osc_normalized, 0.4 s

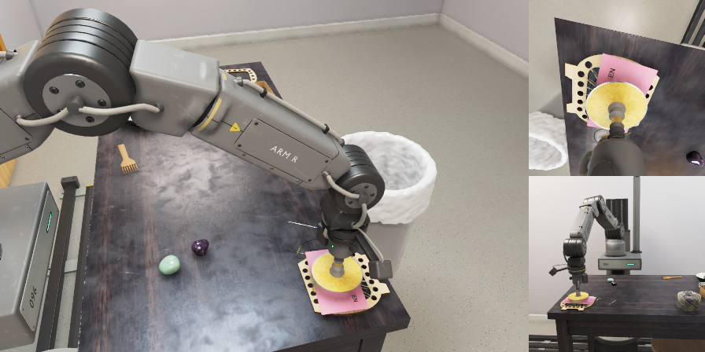R 652 -97 29, 0 -1 -100, -91 -42 0, 0. Base. Camera 433 -506 596, 18 76 -63, 97 -23 -1

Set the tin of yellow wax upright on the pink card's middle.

[0.003, -0.002, -0.009, 0.007, 0.002, 0.001, 1.00, 0.000, 0.000, 0.000]
